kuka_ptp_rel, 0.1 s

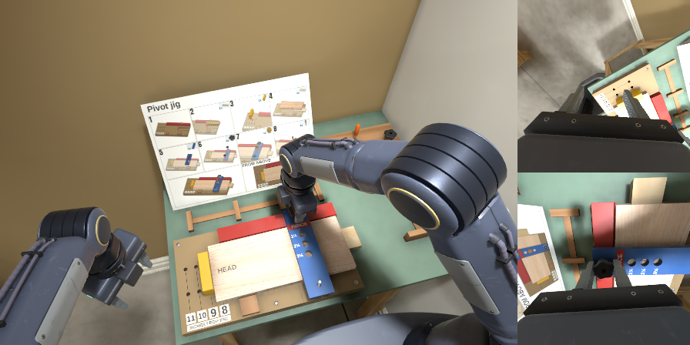R joints -54 59 -36 92 18 47 104, 451 28 940, 0 0 -100, -100 -6 0, 34. L joints 99 23 88 114 -46 69 -119, 330 393 1040, 0 0 -100, 81 -59 0, 73. Torso joints 578. Base. Camera 81 178 1673, 57 -10 -82, -23 -97 -4

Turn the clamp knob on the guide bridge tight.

R: PTP_REL {A1 -1.67, A2 1.34, A3 -2.89, A4 -0.07, A5 3.64, A6 0.92, A7 10.33}
R: GRIP(0.0)
